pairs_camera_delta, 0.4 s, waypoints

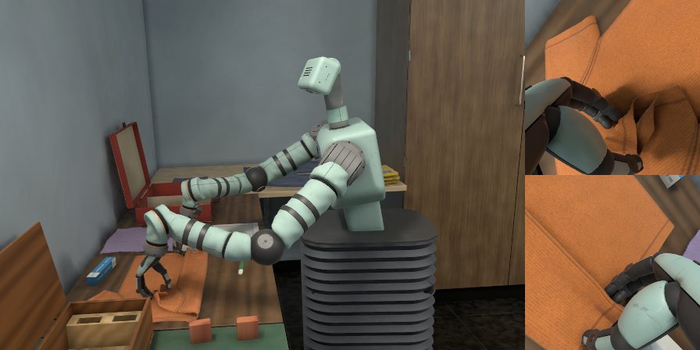R -240 249 1588, 42 88 22, -91 42 5, 42, tips 13 12 104, 18 66 105, 4 67 105. L -283 315 1295, 41 88 22, 91 -41 -4, 41, tips 13 -12 104, 17 -66 105, 4 -66 106. Base. Camera 625, -3 -97 -23

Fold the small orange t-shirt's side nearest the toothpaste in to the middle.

R: position x=-61 y=-8 z=-5 rotation rx=-1.1 ry=-5.4 rz=+23.1 thumb thumb_x=+0 thumb_y=-1 thumb_z=+0 index index_x=+0 index_y=+0 index_z=+0 middle middle_x=+0 middle_y=+0 middle_z=+0 | L: position x=-63 y=-6 z=-6 rotation rx=-1.3 ry=-5.6 rz=+23.0 grip=-1 thumb thumb_x=+0 thumb_y=+0 thumb_z=+0 index index_x=+0 index_y=-1 index_z=-1
